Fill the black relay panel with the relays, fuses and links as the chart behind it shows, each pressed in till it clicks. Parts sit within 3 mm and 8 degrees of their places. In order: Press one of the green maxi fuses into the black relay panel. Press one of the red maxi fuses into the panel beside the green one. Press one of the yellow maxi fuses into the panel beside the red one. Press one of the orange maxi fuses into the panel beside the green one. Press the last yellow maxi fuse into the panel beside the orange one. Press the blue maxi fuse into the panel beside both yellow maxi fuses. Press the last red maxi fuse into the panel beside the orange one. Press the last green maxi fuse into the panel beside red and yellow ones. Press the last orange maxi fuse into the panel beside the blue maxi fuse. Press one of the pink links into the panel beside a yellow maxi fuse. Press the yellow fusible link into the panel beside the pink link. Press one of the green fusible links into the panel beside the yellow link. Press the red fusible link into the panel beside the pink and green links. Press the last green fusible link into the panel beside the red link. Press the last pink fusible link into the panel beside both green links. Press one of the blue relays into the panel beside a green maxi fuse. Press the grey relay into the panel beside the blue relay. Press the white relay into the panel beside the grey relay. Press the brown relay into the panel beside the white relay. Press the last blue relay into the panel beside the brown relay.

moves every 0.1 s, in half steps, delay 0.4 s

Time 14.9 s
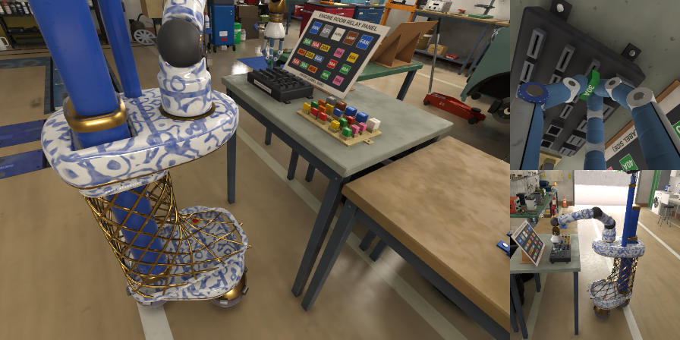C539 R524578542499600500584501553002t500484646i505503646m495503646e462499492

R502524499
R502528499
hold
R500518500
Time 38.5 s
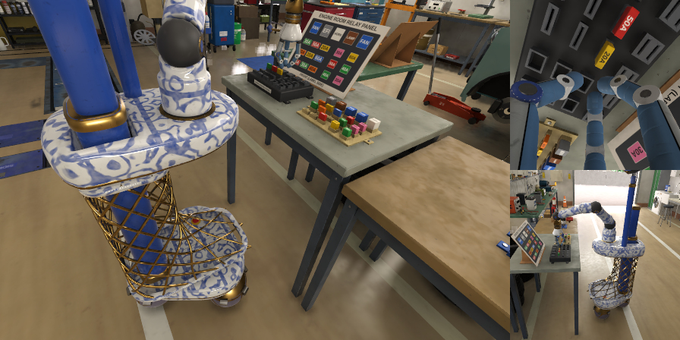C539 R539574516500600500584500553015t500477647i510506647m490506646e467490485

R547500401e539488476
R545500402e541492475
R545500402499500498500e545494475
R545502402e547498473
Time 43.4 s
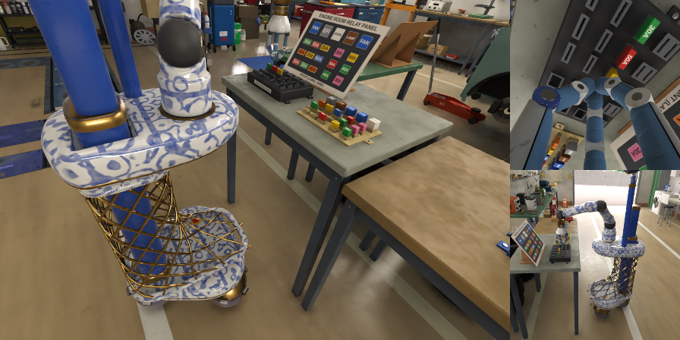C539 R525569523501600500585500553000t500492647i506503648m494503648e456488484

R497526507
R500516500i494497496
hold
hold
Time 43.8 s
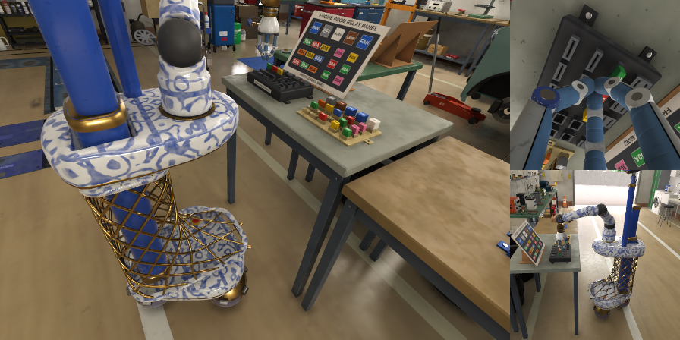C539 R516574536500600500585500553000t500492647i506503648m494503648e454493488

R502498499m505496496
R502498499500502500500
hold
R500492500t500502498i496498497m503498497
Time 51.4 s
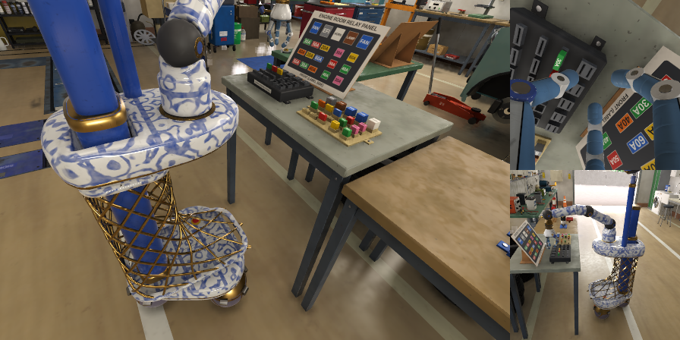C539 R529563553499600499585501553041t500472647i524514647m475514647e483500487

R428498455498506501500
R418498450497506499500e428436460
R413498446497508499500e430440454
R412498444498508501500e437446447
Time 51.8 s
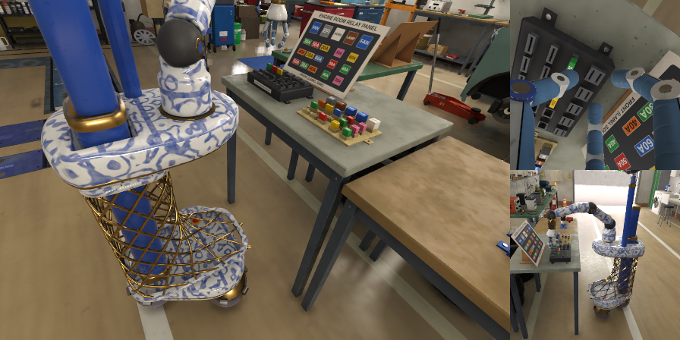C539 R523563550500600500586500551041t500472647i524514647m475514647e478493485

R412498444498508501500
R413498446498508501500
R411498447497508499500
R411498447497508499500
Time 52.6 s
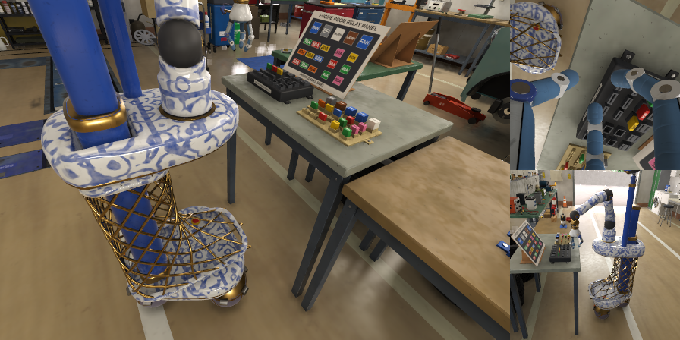C539 R487563526500600500591500541041t500472647i524514647m475514647e453468462

R416498448498508501500
R425500454498508501500
R441510466498506501500
R471526483498504501500
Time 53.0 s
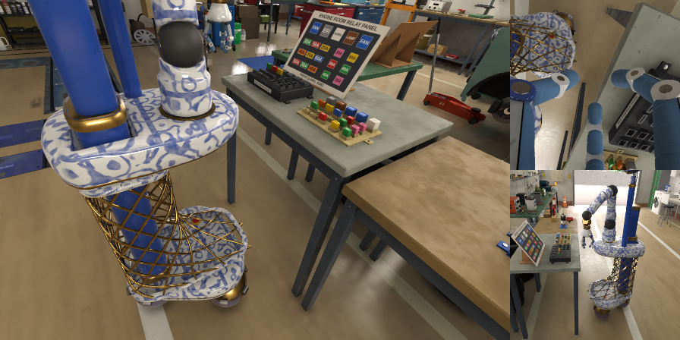C539 R467563514500600501594500535041t500472647i524514647m475514647e449461447

R492532495498504501500
R500520500
hold
hold
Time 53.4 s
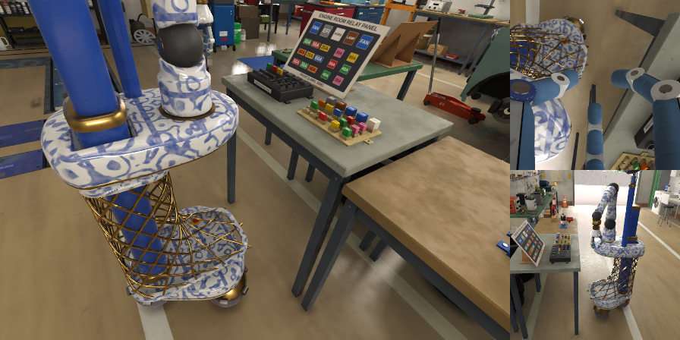C539 R454564506500600501595500531041t500472647i524514647m475514647e450458437

hold
hold
B500497500
B499491500
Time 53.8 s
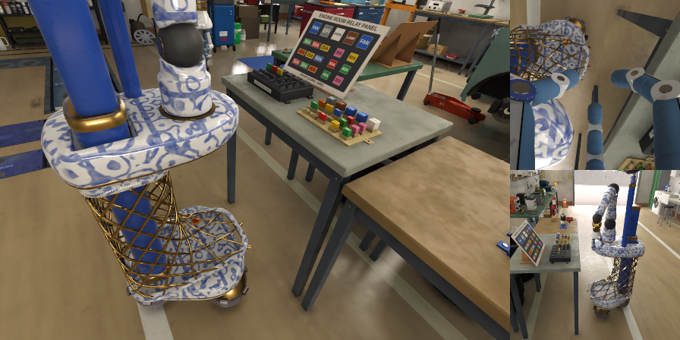C539 R453568505500600500596500529041t500472647i524514647m475514647e449459439

B498485500
B497480500
B496476500
B496471500
B496466500
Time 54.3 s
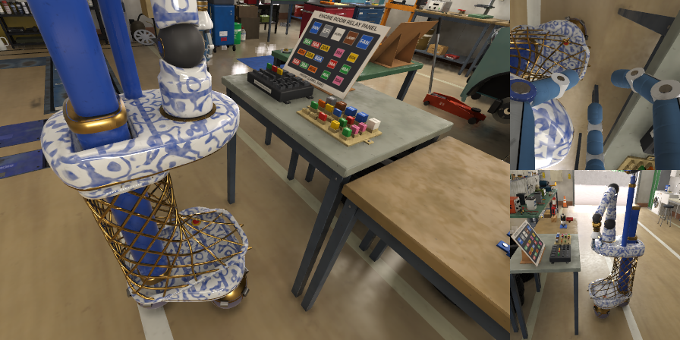C539 R454568503500600500596501529041t500472647i524514647m475514647e449459437

B495462500
B494458499
B493454499
B493451500
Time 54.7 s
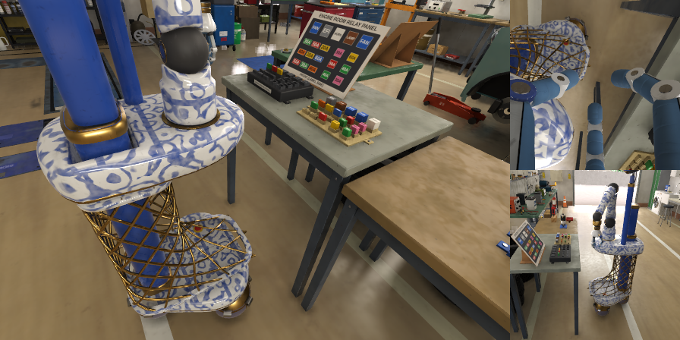C539 R458568492500600500596500529041t500472647i524514647m475514647e453459428

B493448500
B492446500
B492444500
B492442499
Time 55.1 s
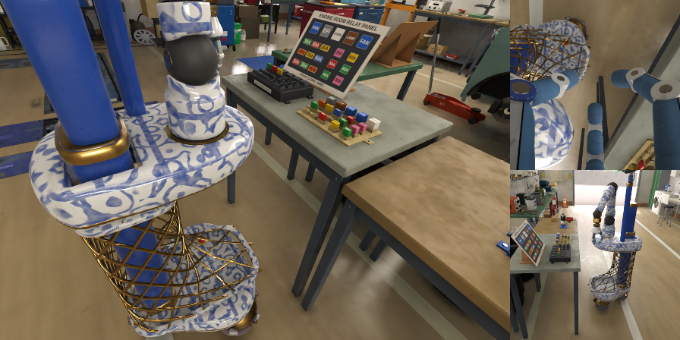C539 R466568475500600500596501529041t500472647i524514647m475514647e461459411

B492441499
B492441500
B492441500
B492441500
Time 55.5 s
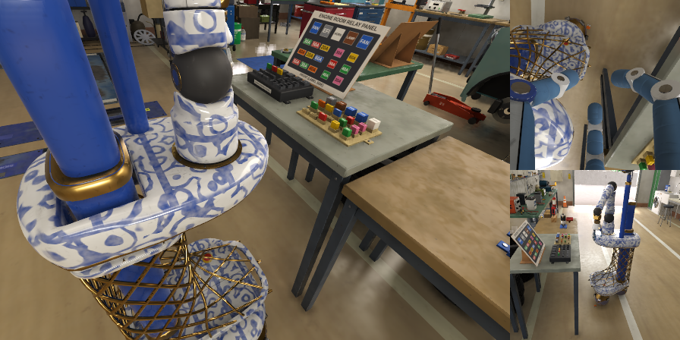C539 R475568452500600500596500529041t500472647i524514647m475514647e470459389

B492442500
B492444499
B492445499
B492447500
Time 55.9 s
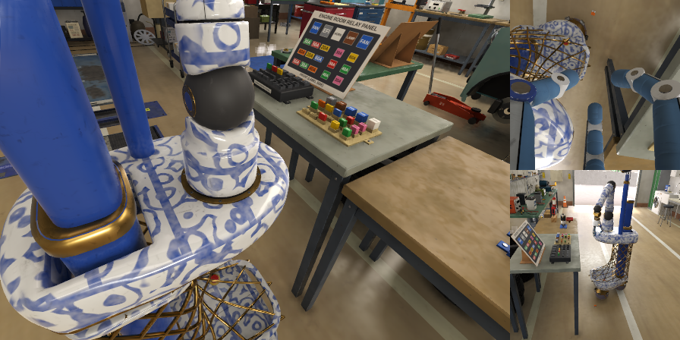C539 R486568429500600500596501529041t500472647i524514647m475514647e480459365

B493450500
B494453500
B494458500
B494461500
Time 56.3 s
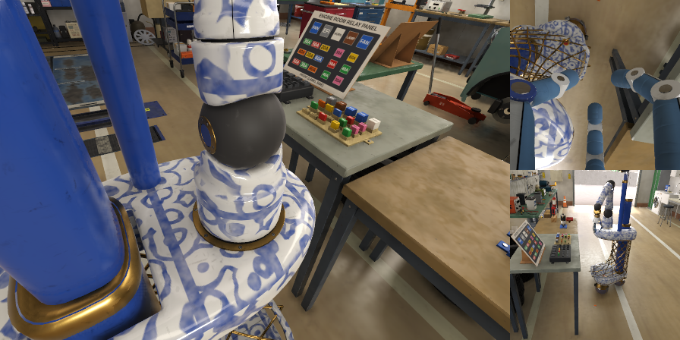C539 R496568406499600500596501529041t500472647i524514647m475514647e490459342

B495465499
B496470499
B497474500
B497479500
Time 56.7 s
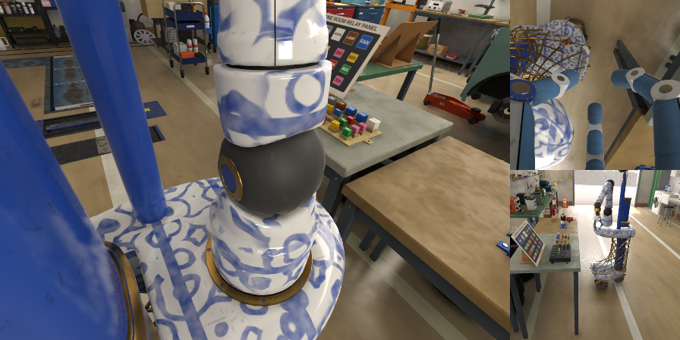C539 R504568387499600500596501529041t500472647i524514647m475514647e498459323

B498485500
B499490500
hold
hold
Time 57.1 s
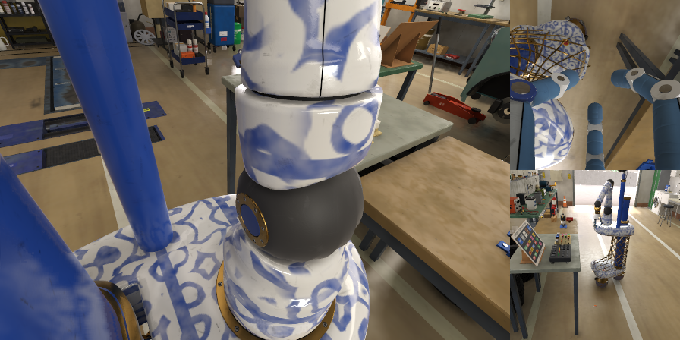C539 R509568376500600500596501528041t500472647i524514647m475514647e504459310

hold
hold
hold
hold
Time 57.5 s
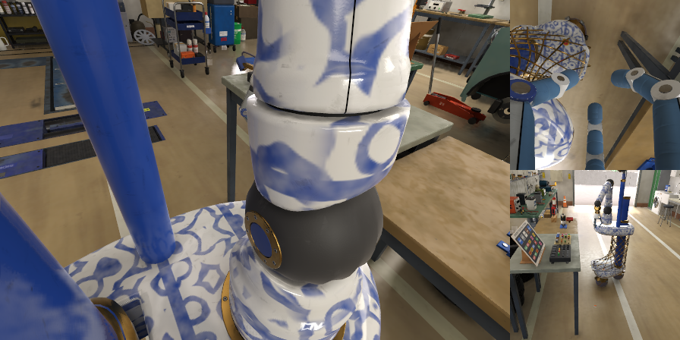C539 R510568372499600500596501528041t500472647i524514647m475514647e506459306

hold
hold
B499503500
B498507500
B496510500
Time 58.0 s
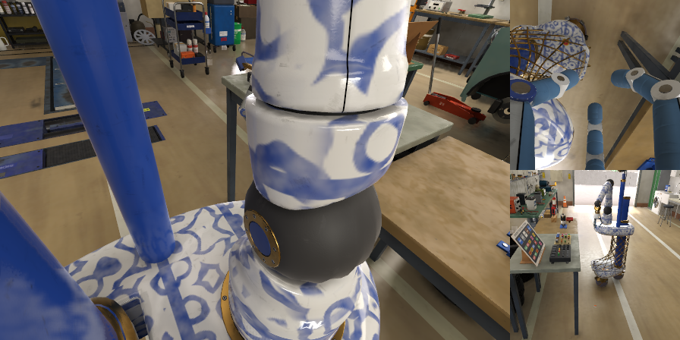C539 R510568372500600500596501528041t500472647i524514647m475514647e506459306

B495512500
B495514500
B494518500
B493521500
B492523501
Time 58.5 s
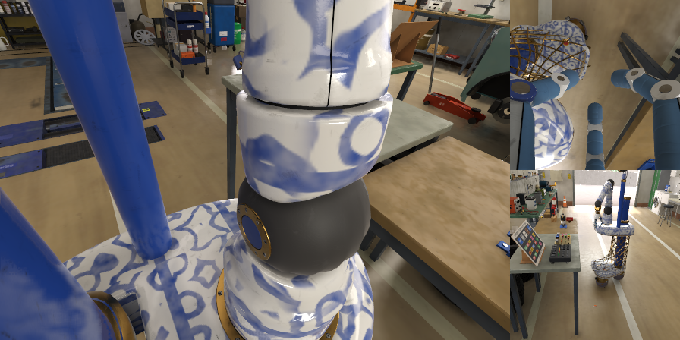C539 R508568374499600500596501528041t500472647i524514647m475514647e504459308

B491525501
B490528500
B489531500
B488532500
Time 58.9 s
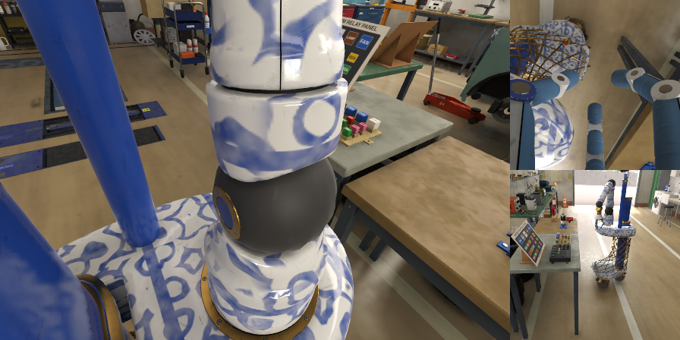C539 R502568379499600500596501528041t500472647i524514647m475514647e497459313

B488534500
B487536501
B486538501
B486538500
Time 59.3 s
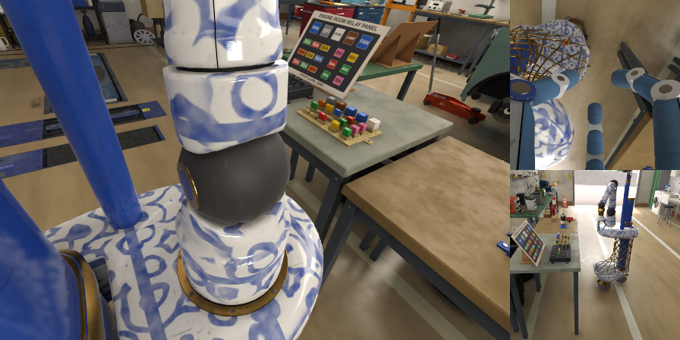C539 R492568387499600500596501529041t500472647i524514647m475514647e487459321

B486540500
B486541501
B486541501
B485542500
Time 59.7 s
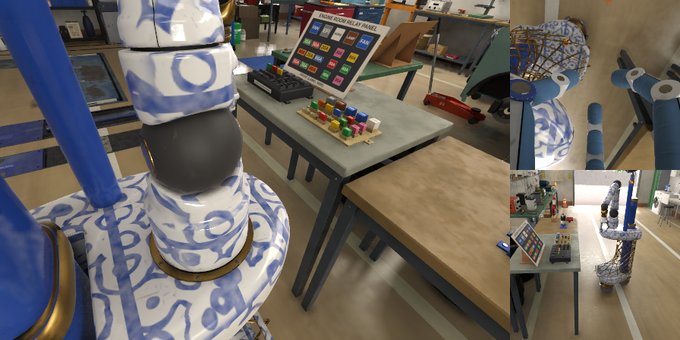C539 R481568396499600500596501529041t500472647i524514647m475514647e475459331

B485542500
B485543501
B485543501
B485542500
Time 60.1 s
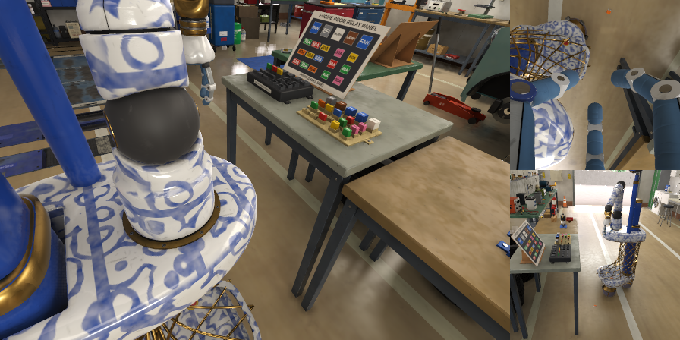C539 R466568408500600500596501529041t500472647i524514647m475514647e460459343

B485541500
B486540501
B486541501
B486539500
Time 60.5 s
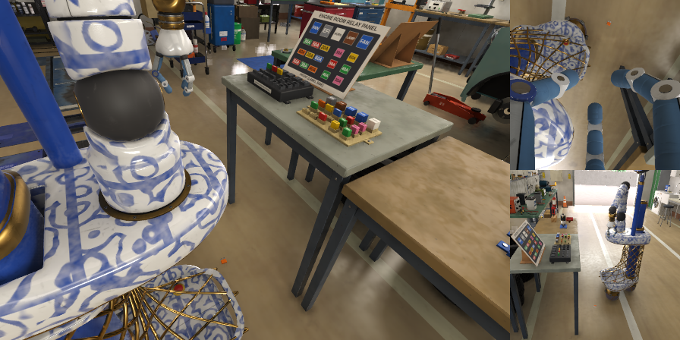C539 R449568422500600500596501529041t500472647i524514647m475514647e445459356

B486536500
B487536500
B488535500
B489532501
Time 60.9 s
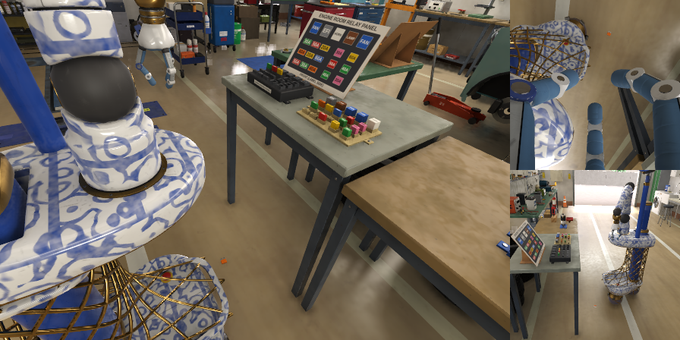C539 R434568434499600500596501529041t500472647i524514647m475514647e430459368

B489529501
B490528500
B491525500
B492523500
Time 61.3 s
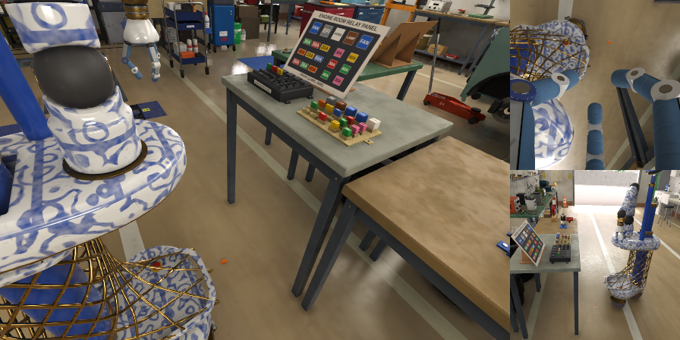C539 R421568445500600500596500529041t500472647i524514647m475514647e417459379

B493520500
B494518500
B495514501
B496511500
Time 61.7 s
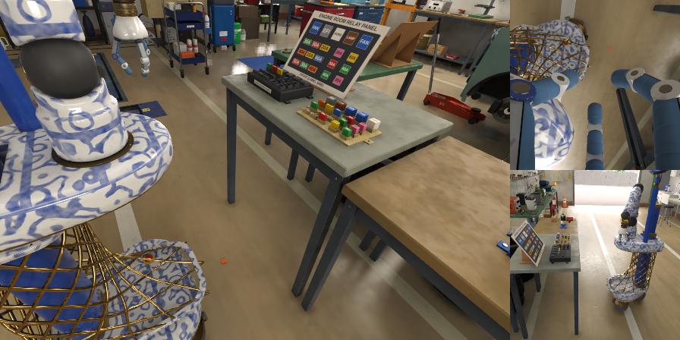C539 R411568453500600500596500529041t500472647i524514647m475514647e407459387

B497509500
B498506500
hold
hold
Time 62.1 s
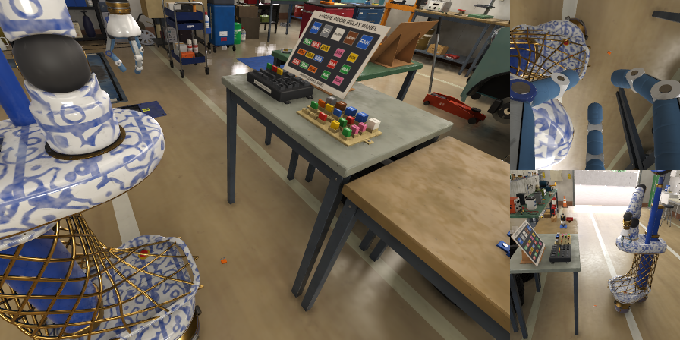C539 R405568458500600500596500529041t500472647i524514647m475514647e400459392

hold
hold
hold
R500504500
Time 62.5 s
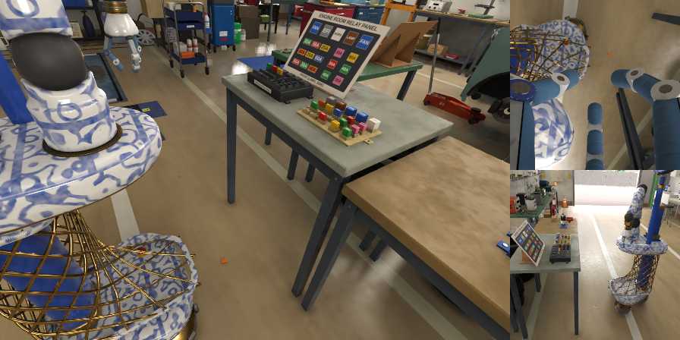C539 R402568460500600500596500529041t500472647i524514647m475514647e398459394

R500510500e500510500
R500518500e501520497
R502522499e501526497
R500528500e502530499
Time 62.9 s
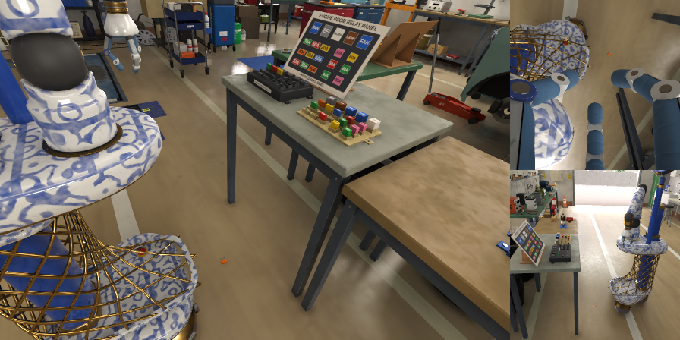C539 R402568460500600500596501529041t500472647i524514647m475514647e398459394

R500534500e502536499
R500540500e500540500
R500546500e498542504
R500552500e495544508
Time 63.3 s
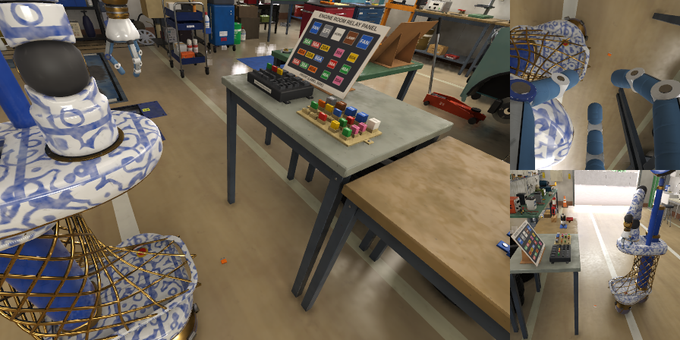C539 R402572460500600500596501529041t500472647i524514647m475514647e398463394

R500550500e498544504
R500544500e500542500
R502540499e502540499
R502540499e500540500
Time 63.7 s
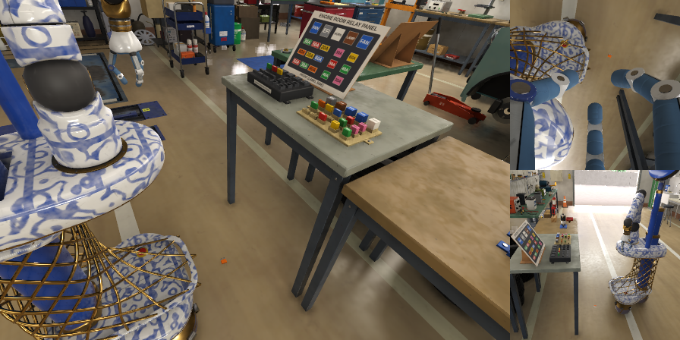C539 R402581460500600500596501529041t500472647i524514647m475514647e398471394

R500536500e501540497
R500538500e501540497
R500542500e500542500
R500544500e499542503
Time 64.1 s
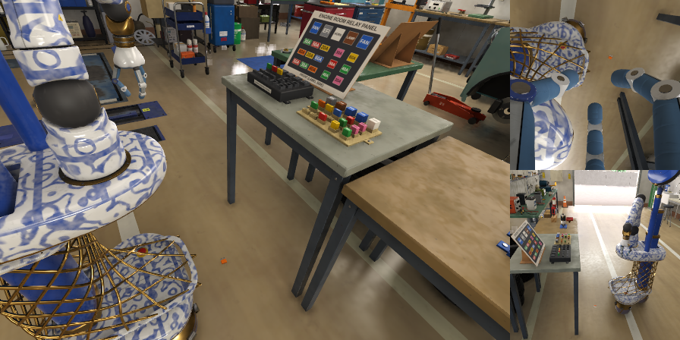C539 R402591460500600500596501529041t500472647i524514647m475514647e398480395

R500540500e500540500
R500538500e502540499
R500538500e501540497
R500542500e500542500
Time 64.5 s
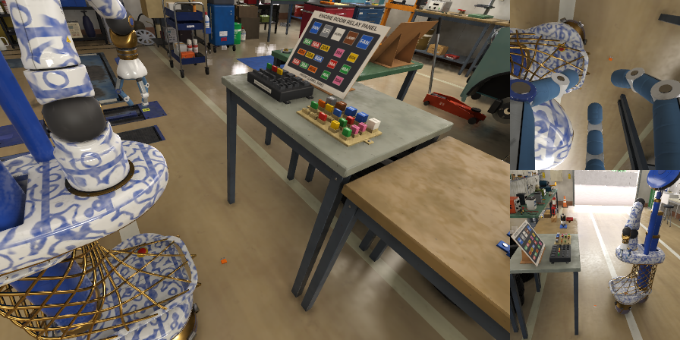C539 R402600460500600500596501529041t500472647i524514647m475514647e398489395

R500542500e500542500
R500538500e501542497
R500540500e500542500
R500542500e500542500
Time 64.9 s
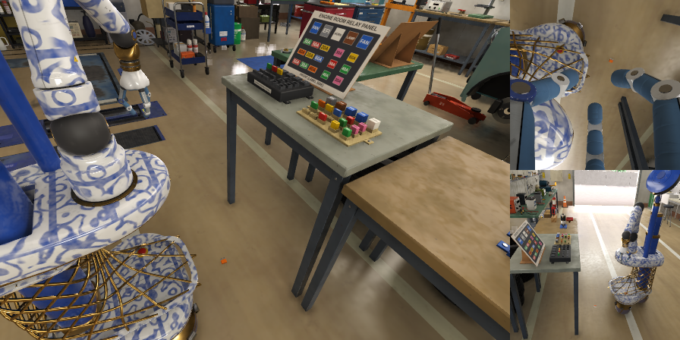C539 R402609460500600500596501529041t500472647i524514647m475514647e398498395

R500542500e500542500
R500542500e500542500
R500542500e500542500
R500542500e500542500
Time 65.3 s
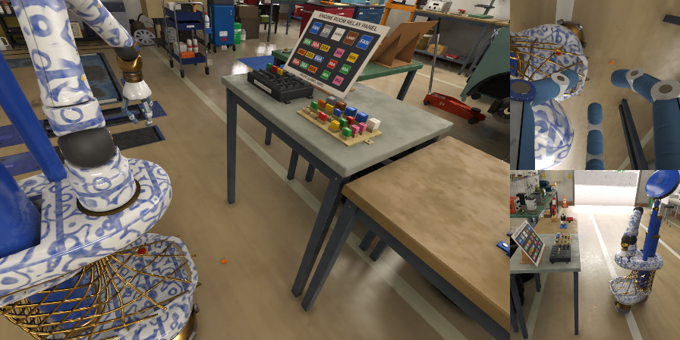C539 R402618460500600500596501529041t500472647i524514647m475514647e398507395

R502540499e502542499
R502542499e500542500
R500540500e499542498
R500542500e498542501
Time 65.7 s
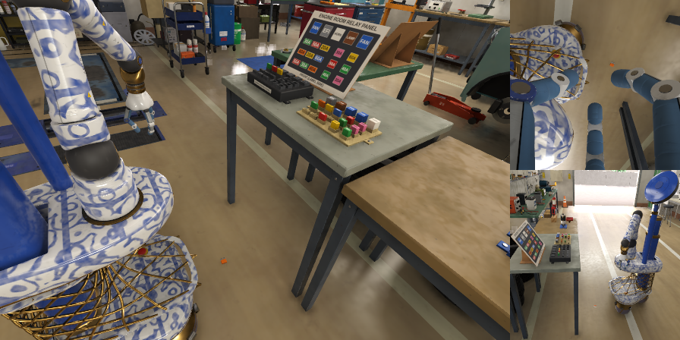C539 R402628460500600500596501529041t500472647i524514647m475514647e398517395

R500540500e500540500
R500540500e500540500
R500540500e502540499
R499540498e502540499
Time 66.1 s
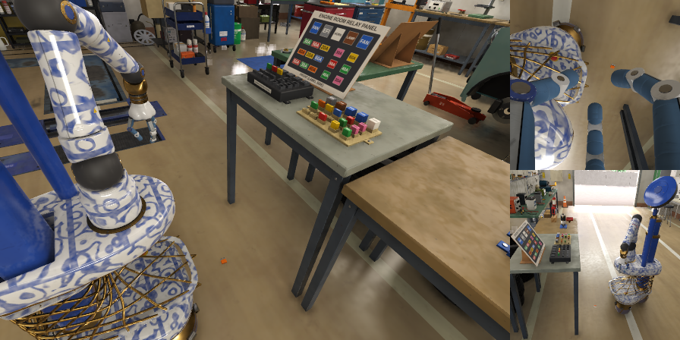C539 R402637460500600500596501529041t500472647i524514647m475514647e398526395

R500540500e500540500
R500538500e500540500
R500540500e500540500
R500538500e500540500
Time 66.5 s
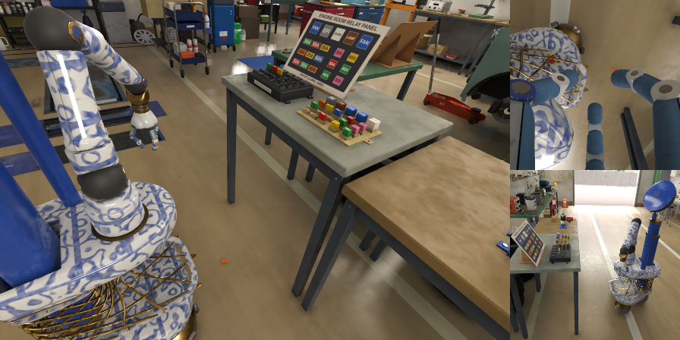C539 R402646460500600500596501529041t500472647i524514647m475514647e398535395

R500540500e500540500
R500540500e500540500
R500538500e501540497
R500532500e501540495
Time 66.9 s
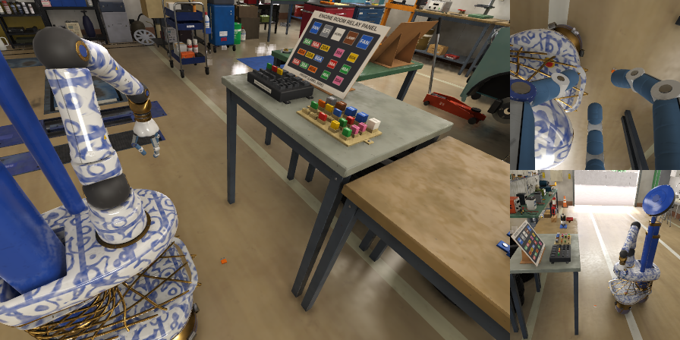C539 R402653460500600500596501529041t500472647i524514647m475514647e398544395

R500528500e505538492
R500522500e502528496
R502516499e500516500
R500508500e498508501
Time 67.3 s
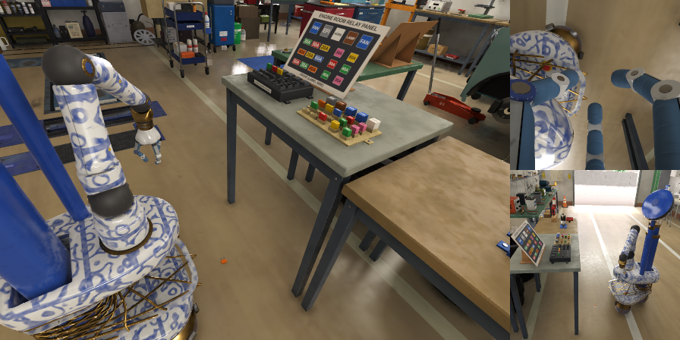C539 R402662460500600500596501529041t500472647i524514647m475514647e398552395

hold
hold
hold
R511502495
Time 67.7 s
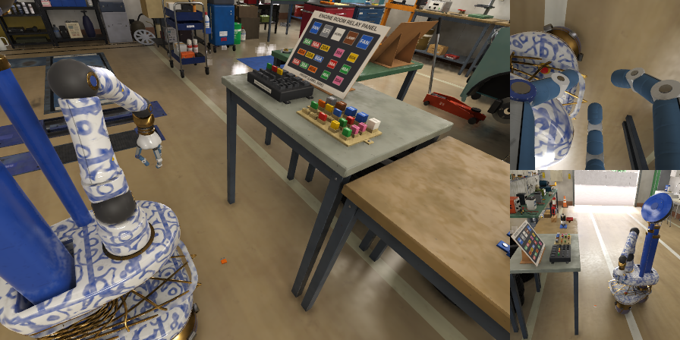C539 R402668460499600500596501529041t500472647i524514647m475514647e398559393

R524500490
R540500485500498500500
R554500481
R575500473500496500500
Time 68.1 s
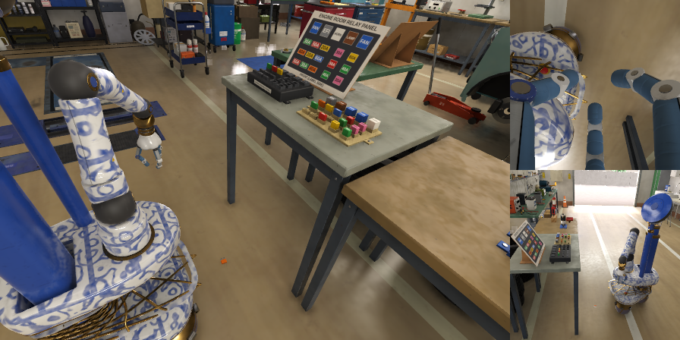C539 R402668460500600500596501529041t500472647i524514647m475514647e398559393

R591500468
R599500466500496500500
R597500467499496498500
R599500466499496498500
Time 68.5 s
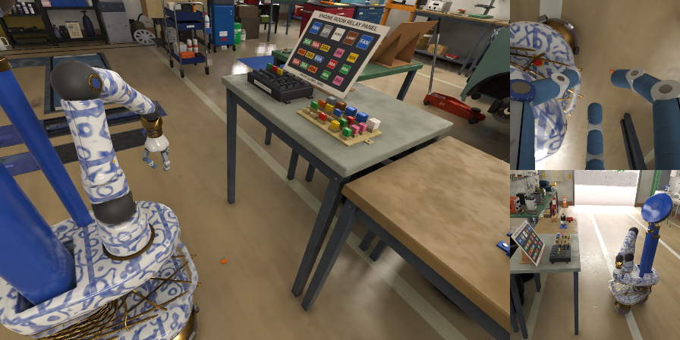C539 R413668457499600500595501530041t500472647i524514647m475514647e401558392

R599500466499496498500
R599500466499496498500
R599500466499496498500
R600500465499496498500
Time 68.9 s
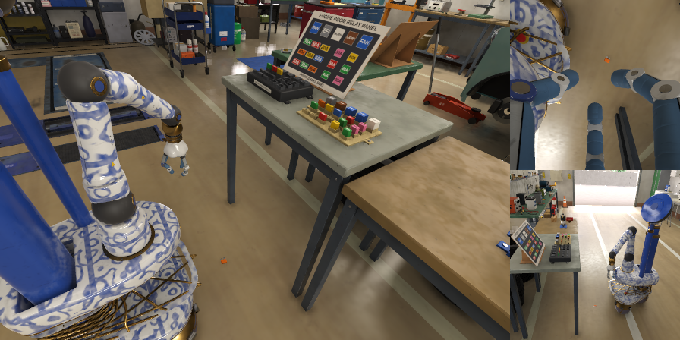C539 R434668449499600500594501533041t500472647i524514647m475514647e406558389

R599502466501496497500
R597508467501496497500
R592518470499496498500e532522556
R568550477499496498500e535528565
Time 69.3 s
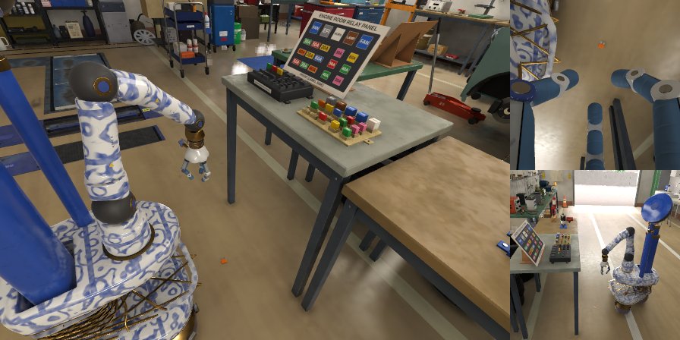C539 R456668442499600500593501536041t500472647i524514647m475514647e410559393

R544582485501496497500e542536566
R524598490502496499500
R515602493502496499500
R511604495501496497500
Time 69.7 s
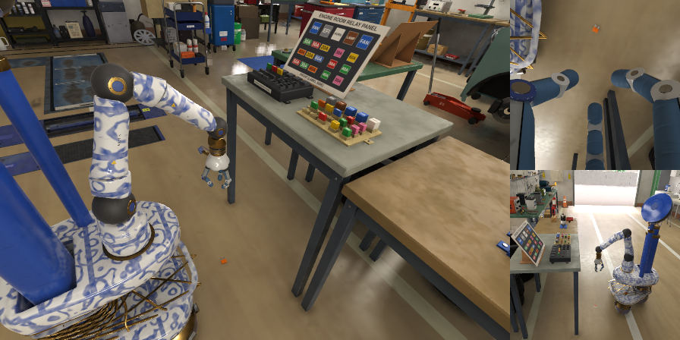C539 R476671435499600500592501540041t500472647i524514647m475514647e416562402

R508606498499496498500
R505602497502496499500
R503602498502496499500
R503606498502496499500
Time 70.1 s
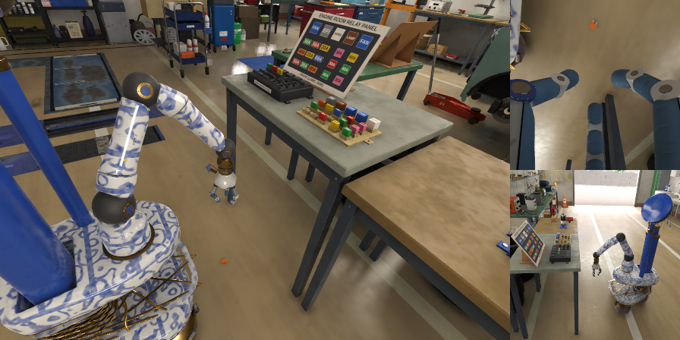C539 R482693433499600500590501543041t500472647i524514647m475514647e427570415

R503604501502496499500
R501604502502496499500e563570515
R500602500502496499500e563574511
R500602500502496499500
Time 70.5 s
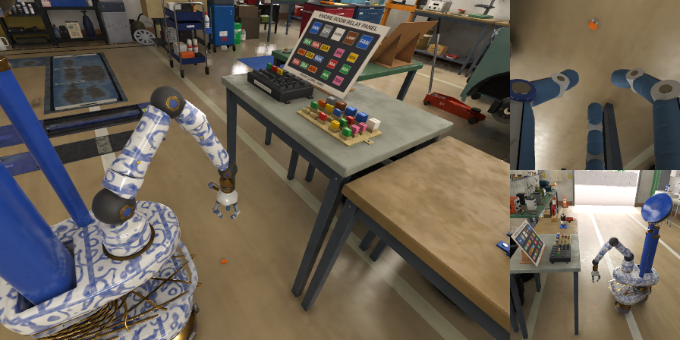C539 R484716432499600499589501545041t500472647i524514647m475514647e440582424

R501604502502496499500
R499604503502496499500
R499604503503496498500
R498604504503496498500
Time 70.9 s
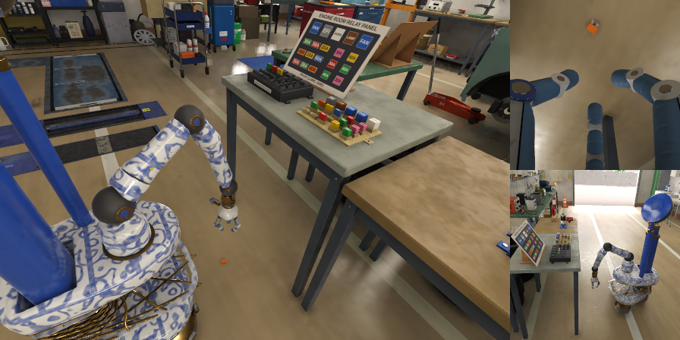C539 R484739432499600499588501548041t500472647i524514647m475514647e454598428

R498602504502496499500
R499586503
R499572503502498499500
R499552503
